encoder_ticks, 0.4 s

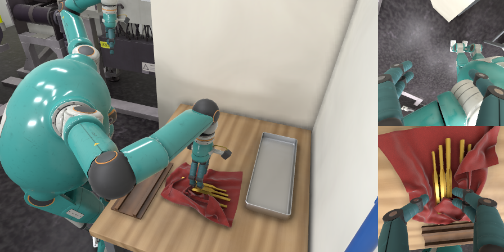R joints 98 105 -64 119 -75 91 -14, 408 -379 931, -3 -5 -100, -59 -81 6, 44, tips 0 -32 145, 12 29 147, -12 29 147. L joints 104 128 -28 134 -30 112 -39, 197 327 1102, -10 -1 -99, -1 -100 1, 106, tips 0 62 145, 12 -61 146, -12 -61 146. Torso joints 386. Base. Camera 209 -950 1583, 21 77 -60, 97 -26 1
3162,3240,1318,3405,1193,3085,1887,44,0,-32,145,12,29,147,-12,29,147,3226,3506,1728,3569,1704,3328,1608,106,0,62,145,12,-61,146,-12,-61,146,386,0,0,2048

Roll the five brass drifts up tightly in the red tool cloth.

3239,3157,1304,3357,1204,3111,1934,71,0,-45,145,12,44,147,-12,44,147,3227,3506,1730,3569,1706,3329,1608,107,0,63,145,12,-61,147,-12,-61,146,385,0,0,2048
